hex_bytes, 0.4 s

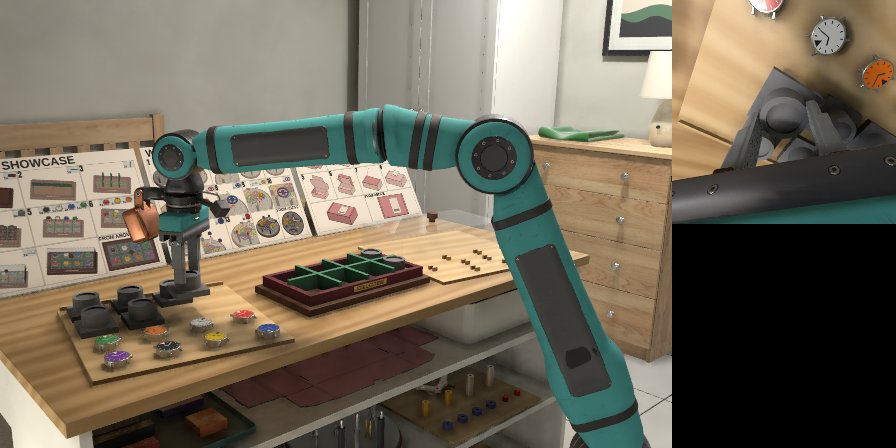R -277 395 1240, 0 100 0, -26 0 -96, 47. Base. Camera 485, 0 23 97, 100 -1 0

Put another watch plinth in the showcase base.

AF543F7C07FC7FD7729C0800800800
